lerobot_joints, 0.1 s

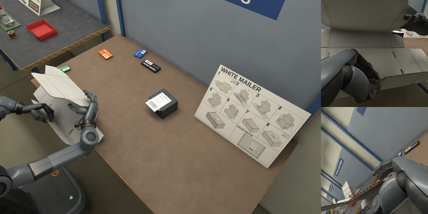R joints -9 16 -7 80 -58 63 153, 461 -114 1023, -13 99 4, 99 12 8, 77, tips 18 -1 123, 28 92 125, 6 93 125, -17 95 121. L joints -39 18 -41 112 3 -7 36, 312 4 877, 17 -70 -69, -98 -4 -20, 0, tips 16 -36 122, 24 -48 123, 6 -52 122, -13 -55 119. Torso joints 816. Base. Camera 284 -877 1811, 42 46 -78, 74 -68 0
{"right_j1.pos": -8.6, "right_j2.pos": 15.8, "right_j3.pos": -6.7, "right_j4.pos": 79.7, "right_j5.pos": -58.2, "right_j6.pos": 62.9, "right_j7.pos": 152.8, "right_grip.pos": 80, "right_thumb_x.pos": 17.7, "right_thumb_y.pos": -1.1, "right_thumb_z.pos": 123.4, "right_index_x.pos": 27.7, "right_index_y.pos": 92.4, "right_index_z.pos": 124.9, "right_middle_x.pos": 5.6, "right_middle_y.pos": 92.8, "right_middle_z.pos": 124.6, "right_ring_x.pos": -16.9, "right_ring_y.pos": 95.4, "right_ring_z.pos": 121.2, "left_j1.pos": -38.9, "left_j2.pos": 17.6, "left_j3.pos": -40.7, "left_j4.pos": 112.2, "left_j5.pos": 3.0, "left_j6.pos": -7.2, "left_j7.pos": 36.5, "left_grip.pos": 0, "left_thumb_x.pos": 15.7, "left_thumb_y.pos": -36.0, "left_thumb_z.pos": 122.0, "left_index_x.pos": 23.6, "left_index_y.pos": -48.2, "left_index_z.pos": 122.8, "left_middle_x.pos": 5.6, "left_middle_y.pos": -51.9, "left_middle_z.pos": 121.5, "left_ring_x.pos": -13.4, "left_ring_y.pos": -55.4, "left_ring_z.pos": 118.9, "t1.pos": 816.1, "forward.pos": 0.0, "left.pos": 0.0, "turn_left.pos": 0.0}

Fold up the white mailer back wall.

{"right_j1.pos": -6.3, "right_j2.pos": 16.1, "right_j3.pos": -6.4, "right_j4.pos": 76.8, "right_j5.pos": -57.5, "right_j6.pos": 62.9, "right_j7.pos": 152.7, "right_grip.pos": 93, "right_thumb_x.pos": 17.2, "right_thumb_y.pos": -6.1, "right_thumb_z.pos": 123.4, "right_index_x.pos": 28.6, "right_index_y.pos": 99.1, "right_index_z.pos": 124.9, "right_middle_x.pos": 5.6, "right_middle_y.pos": 99.7, "right_middle_z.pos": 124.6, "right_ring_x.pos": -17.7, "right_ring_y.pos": 100.2, "right_ring_z.pos": 121.2, "left_j1.pos": -38.6, "left_j2.pos": 17.6, "left_j3.pos": -40.7, "left_j4.pos": 112.1, "left_j5.pos": 3.1, "left_j6.pos": -7.3, "left_j7.pos": 36.5, "left_grip.pos": 0, "left_thumb_x.pos": 22.2, "left_thumb_y.pos": -66.0, "left_thumb_z.pos": 107.9, "left_index_x.pos": 21.6, "left_index_y.pos": -30.1, "left_index_z.pos": 112.6, "left_middle_x.pos": 5.6, "left_middle_y.pos": -45.2, "left_middle_z.pos": 118.0, "left_ring_x.pos": -13.4, "left_ring_y.pos": -53.8, "left_ring_z.pos": 118.2, "t1.pos": 816.0, "forward.pos": 0.0, "left.pos": 0.0, "turn_left.pos": 0.0}
